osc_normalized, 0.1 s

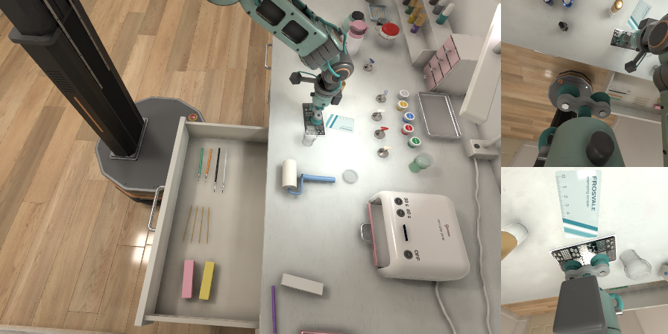R 677 -175 138, -1 -1 -100, 6 -100 1, 0. L 551 -29 402, 0 0 -100, 0 -100 0, 40. Camera 493 -694 797, 0 44 -90, 100 7 3

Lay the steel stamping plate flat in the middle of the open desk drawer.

[-0.003, 0.002, -0.039, 0.000, 0.000, 0.000, 1.00, 0.000, 0.000, 0.000, 0.000, 0.000, 0.000, -1.00]
